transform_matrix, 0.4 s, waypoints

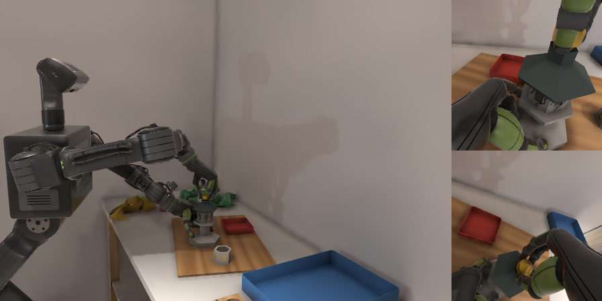R 501 40 183, -2 2 -100, 98 -17 -3, 17, tips 16 31 124, 24 64 125, 5 63 124, -9 41 58, -21 40 52. L 490 57 39, 38 -56 -74, -84 -54 -2, 48, tips 21 -4 124, 18 -90 125, 6 -44 73, -10 -41 64, -21 -39 58. Base. Camera 394 -1138 569, 15 97 -18, 99 -14 3
right matrix: 0.174 0.984 -0.022 0.501 0.985 -0.174 0.022 0.040 0.018 -0.025 -1.000 0.183; gripper: 0.017; thumb: 0.016 0.031 0.124; index: 0.024 0.064 0.125; middle: 0.005 0.063 0.124; ring: -0.009 0.041 0.058; little: -0.021 0.040 0.052
left matrix: 0.392 -0.840 0.375 0.490 -0.627 -0.543 -0.560 0.057 0.674 -0.016 -0.739 0.039; gripper: 0.048; thumb: 0.021 -0.004 0.124; index: 0.018 -0.090 0.125; middle: 0.006 -0.044 0.073; ring: -0.010 -0.041 0.064; little: -0.021 -0.039 0.058
base: 0.000 0.000 0.000

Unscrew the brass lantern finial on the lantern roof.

right matrix: -0.594 0.804 -0.027 0.502 0.803 0.595 0.027 0.038 0.038 -0.006 -0.999 0.185; gripper: 0.003; thumb: 0.016 0.054 0.115; index: 0.022 0.049 0.120; middle: 0.005 0.053 0.120; ring: -0.010 0.042 0.057; little: -0.021 0.041 0.052
left matrix: 0.406 -0.840 0.360 0.489 -0.632 -0.543 -0.553 0.058 0.660 -0.003 -0.751 0.028; gripper: 0.044; thumb: 0.015 -0.007 0.124; index: 0.015 -0.087 0.125; middle: 0.006 -0.044 0.072
